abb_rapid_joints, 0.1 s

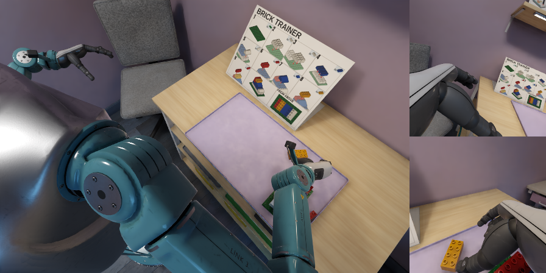R joints -39 60 15 108 2 -41 131, 378 -559 90, 59 16 -79, 26 -97 0, 52, tips 15 1 124, 15 92 126, 7 43 74. L joints -14 33 17 119 95 -53 13, 386 232 221, 5 -91 -41, -100 -2 -8, 96, tips 15 12 123, 21 -106 124, 4 -106 125. Torso joints 358. Base. Camera 22 -382 748, 41 24 -88, 41 -91 -5
T_ROB_R: MoveAbsJ [-38.8,59.6,15.3,107.7,2.3,-41.3,130.9], vmax, fine, tool0;
T_ROB_R: g_MoveTo 52.3;
T_ROB_R: Set_thumb [14.9,0.6,124.4];
T_ROB_R: Set_index [14.7,92.4,125.8];
T_ROB_R: Set_middle [6.5,43.4,74.4];
T_ROB_L: MoveAbsJ [-14.1,33.3,16.6,119.2,94.8,-53.4,13.2], vmax, fine, tool0;
T_ROB_L: g_MoveTo 96.0;
T_ROB_L: Set_thumb [15.1,11.9,123.1];
T_ROB_L: Set_index [21.2,-105.6,124.3];
T_ROB_L: Set_middle [4.1,-106.1,125.3];
Set_torso [357.6];
Set_base [0.0,0.0,0.0];

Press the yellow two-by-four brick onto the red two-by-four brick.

T_ROB_R: MoveAbsJ [-35.4,62.8,10.4,101.4,3.7,-32.2,128.2], vmax, fine, tool0;
T_ROB_R: Set_thumb [14.9,0.7,124.4];
T_ROB_R: Set_index [14.8,92.6,125.8];
T_ROB_R: Set_middle [6.5,43.4,74.5];
Set_base [-0.1,-0.1,0.0];
